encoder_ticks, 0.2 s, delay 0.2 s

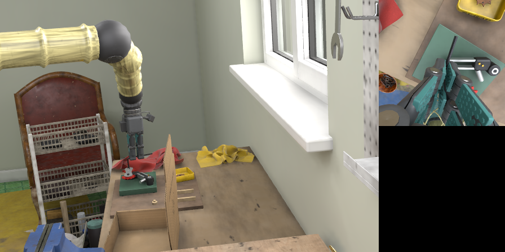R joints 91 17 61 82 -83 -63 78, 795 22 119, -3 0 -100, -27 -96 1, 3. Torso joints 818. Base. Camera -84 -1774 720, 51 82 -25, 83 -54 -9
3080,2239,2745,2976,1101,1335,2937,3,818,0,0,2048

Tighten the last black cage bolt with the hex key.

3080,2240,2740,2977,1102,1341,2973,0,818,0,0,2048
